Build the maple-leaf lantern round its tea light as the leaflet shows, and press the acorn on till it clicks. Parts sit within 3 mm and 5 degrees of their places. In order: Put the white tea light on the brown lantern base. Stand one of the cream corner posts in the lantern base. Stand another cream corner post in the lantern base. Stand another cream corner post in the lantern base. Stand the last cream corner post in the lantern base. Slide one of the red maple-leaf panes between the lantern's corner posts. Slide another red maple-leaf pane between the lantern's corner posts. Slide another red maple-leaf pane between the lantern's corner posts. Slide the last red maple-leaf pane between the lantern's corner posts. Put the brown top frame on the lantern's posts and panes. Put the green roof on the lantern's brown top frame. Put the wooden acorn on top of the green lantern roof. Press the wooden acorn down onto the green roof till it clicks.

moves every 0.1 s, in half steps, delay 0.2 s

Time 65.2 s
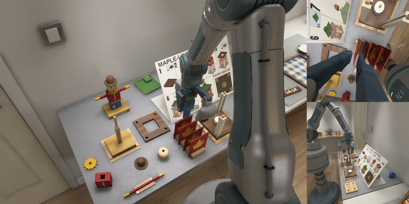C547 R532677392500600500551500414017e540532340

R499498496
hold
hold
hold
hold
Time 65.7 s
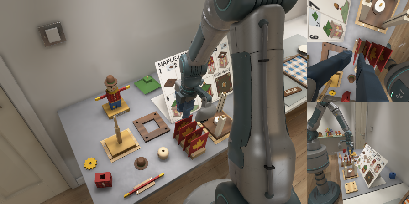C547 R532677392500600500551500414017e540532340

R501510496
R503522495
R503536495
R502542498
R498542498
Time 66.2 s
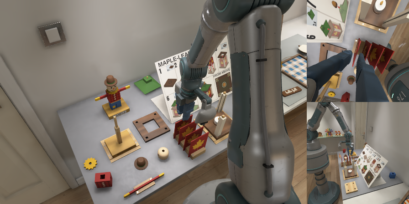C547 R533681391500600500551500414017e540534343

R496534501
R498522500
R500512500
R500504500
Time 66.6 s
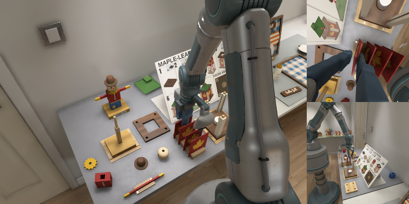C547 R532689392500600500551500414017e539539349

hold
hold
hold
R500496498502502500483
hold
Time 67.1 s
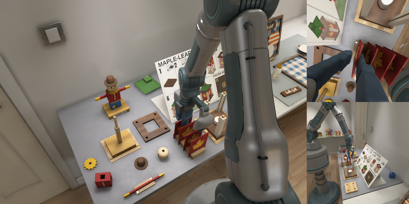C547 R532690392500600500551500414017e539540349

R499498496500500500500
hold
hold
hold
